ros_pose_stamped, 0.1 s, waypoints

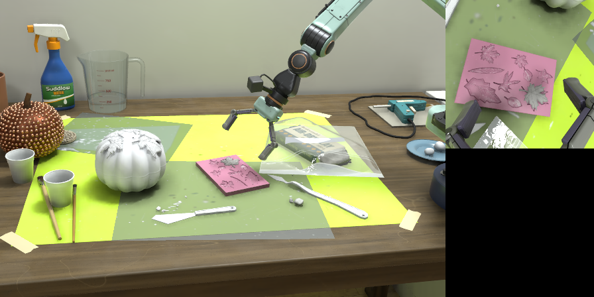R 165 438 69, -6 58 -82, 72 59 36, 92. Camera -821 682 524, 89 -18 -42, -18 -98 4
pose: {position: {x: 0.1652, y: 0.4385, z: 0.0685}, orientation: {x: -0.365, y: -0.880, z: -0.266, w: 0.146}}
gripper: {position: 0.0920}

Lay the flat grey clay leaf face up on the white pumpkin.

pose: {position: {x: 0.1868, y: 0.4491, z: 0.0668}, orientation: {x: -0.609, y: -0.706, z: -0.270, w: 0.240}}
